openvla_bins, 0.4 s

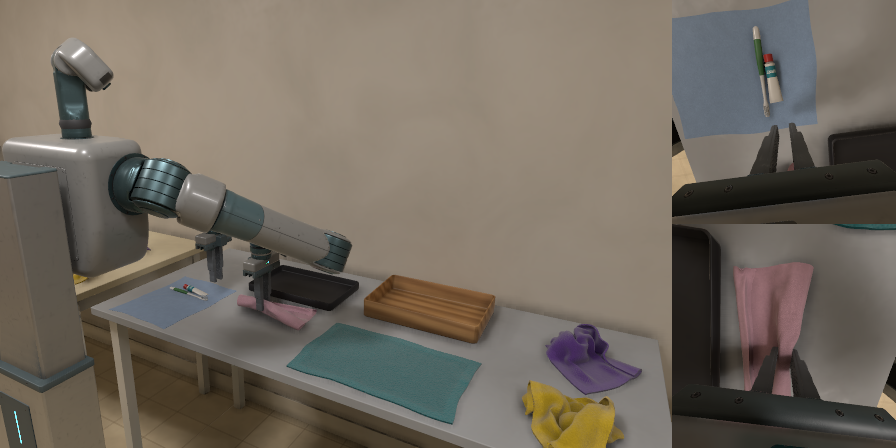R -235 261 1562, -1 96 28, -50 24 -83, 23. L -416 184 1680, -1 96 28, 49 -24 84, 20. Base. Camera 1532, 1 -96 -28

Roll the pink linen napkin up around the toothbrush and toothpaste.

122 106 110 128 128 128 41 128 128 128 128 128 128 39 128 128 128
